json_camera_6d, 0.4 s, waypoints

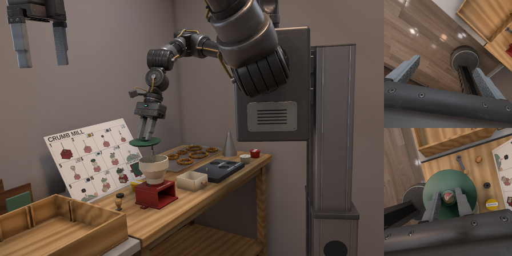R -167 30 1275, -21 97 -14, -79 -8 61, 30. L -275 -127 679, 6 98 20, 19 -21 96, 110. Base. Camera 539, -6 -98 -20
{"right": {"position": [-0.167, 0.030, 1.275], "rotation": [-0.578, -0.235, -0.781, -0.789, -0.081, 0.608], "gripper": 0.030}, "left": {"position": [-0.275, -0.127, 0.679], "rotation": [-0.979, 0.020, 0.201, 0.192, -0.207, 0.959], "gripper": 0.110}, "base": [0.000, 0.000, 0.000]}

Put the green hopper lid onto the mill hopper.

{"right": {"position": [-0.154, 0.031, 1.329], "rotation": [-0.404, -0.222, -0.887, -0.908, -0.024, 0.419], "gripper": 0.000}, "left": {"position": [-0.275, -0.127, 0.678], "rotation": [-0.979, 0.020, 0.201, 0.192, -0.206, 0.959], "gripper": 0.110}, "base": [0.000, 0.000, 0.000]}
